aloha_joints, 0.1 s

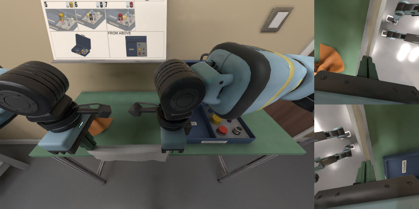R joints 132 20 -87 120 103 -91 10, 362 -31 150, -1 0 -100, 100 1 -1, 2. L joints 136 54 -90 135 104 -92 -8, 359 202 148, -1 0 -100, -100 0 1, 2. Torso joints 343. Base. Head 0 44. Camera 217 0 457, 72 0 -69, 0 -100 0
[2.369, 0.936, -1.575, 2.365, 1.819, -1.603, -0.135, 0.02, 2.306, 0.355, -1.510, 2.103, 1.793, -1.583, 0.171, 0.02, 0.343, 0.000, 0.000, 0.000, 0.002, 0.767]

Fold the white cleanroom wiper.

[2.334, 0.940, -1.694, 2.408, 1.715, -1.514, -0.103, 0.03, 2.239, 0.350, -1.584, 2.145, 1.696, -1.529, 0.206, 0.03, 0.343, 0.000, 0.000, 0.000, 0.001, 0.767]
